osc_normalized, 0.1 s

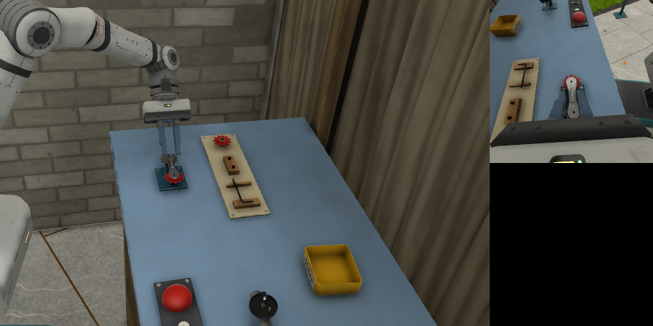R 509 226 81, 15 -68 -72, -98 -21 -1, 22. Camera 529 -864 910, 12 78 -61, 99 -7 11

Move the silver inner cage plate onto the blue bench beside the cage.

[0.000, 0.000, 0.000, 0.000, 0.000, 0.000, 0.60]
